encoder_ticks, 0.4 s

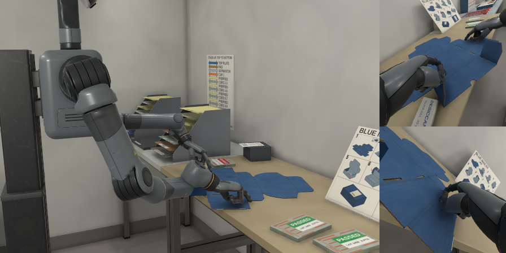R joints 17 12 -52 73 -36 -51 78, 586 -22 790, 31 -5 -95, 95 -1 31, 0, tips 35 77 94, 30 110 121, 6 41 65, -13 37 59. L joints 12 46 -14 85 83 -60 -25, 550 304 845, -16 -34 -93, -86 52 -4, 0, tips 35 -77 94, 29 -110 121, 6 -41 64, -13 -37 59. Torso joints 737. Base. Camera -3 -1288 1344, 31 93 -18, 95 -32 -2
2238,2182,1459,2882,1638,1473,2935,0,35,77,94,30,110,121,6,41,65,-13,37,59,2179,2567,1892,3018,2992,1371,1758,0,35,-77,94,29,-110,121,6,-41,64,-13,-37,59,737,0,0,2048

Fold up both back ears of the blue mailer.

2240,2181,1458,2878,1649,1473,2926,0,35,77,94,29,105,122,6,41,65,-13,37,60,2209,2534,1862,2966,3001,1360,1691,0,35,-77,94,29,-110,121,6,-41,65,-13,-37,60,737,0,0,2048
